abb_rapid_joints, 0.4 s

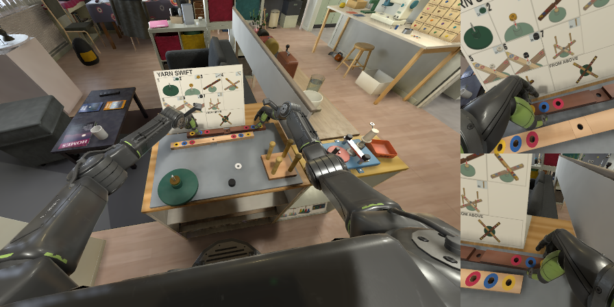R joints 48 20 -18 48 48 -50 12, 696 -246 63, 10 49 -87, 98 -19 0, 28, tips 15 17 125, 15 76 125, 6 44 74, -10 40 66, -21 39 60. L joints 64 14 -70 51 45 -45 58, 694 67 65, 5 -34 -94, -99 -16 0, 27, tips 15 -18 124, 15 -76 125, 6 -43 74, -10 -40 66, -22 -39 60. Torso joints 443. Head -9 53. Camera 99 -13 623, 59 -9 -80, -15 -99 0
T_ROB_R: MoveAbsJ [47.6,19.6,-17.6,47.6,48.2,-50.4,12.3], vmax, fine, tool0;
T_ROB_R: g_MoveTo 27.6;
T_ROB_R: Set_thumb [15.2,17.2,124.9];
T_ROB_R: Set_index [14.9,75.9,125.4];
T_ROB_R: Set_middle [6.2,43.6,74.2];
T_ROB_R: Set_ring [-10.1,40.2,66.3];
T_ROB_R: Set_little [-21.4,39.3,59.6];
T_ROB_L: MoveAbsJ [63.7,14.0,-70.0,50.5,45.2,-44.6,57.6], vmax, fine, tool0;
T_ROB_L: g_MoveTo 26.9;
T_ROB_L: Set_thumb [15.0,-17.7,124.4];
T_ROB_L: Set_index [15.2,-75.7,125.2];
T_ROB_L: Set_middle [6.2,-43.5,74.1];
T_ROB_L: Set_ring [-9.8,-40.4,66.3];
T_ROB_L: Set_little [-21.6,-38.8,59.9];
Set_torso [442.8];
Set_head [-8.8,53.0];

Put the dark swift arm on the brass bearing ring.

T_ROB_R: MoveAbsJ [47.9,19.5,-17.5,47.2,48.3,-50.4,12.1], vmax, fine, tool0;
T_ROB_R: g_MoveTo 27.4;
T_ROB_R: Set_thumb [15.3,17.2,124.9];
T_ROB_R: Set_index [15.2,75.4,125.7];
T_ROB_R: Set_middle [6.1,42.9,74.4];
T_ROB_R: Set_little [-21.4,39.2,59.2];
T_ROB_L: MoveAbsJ [63.9,13.1,-70.0,48.7,45.0,-44.0,57.2], vmax, fine, tool0;
T_ROB_L: Set_thumb [15.1,-17.6,124.4];
T_ROB_L: Set_middle [6.2,-43.5,74.0];
T_ROB_L: Set_ring [-10.7,-40.4,66.3];
T_ROB_L: Set_little [-21.4,-38.8,60.0];
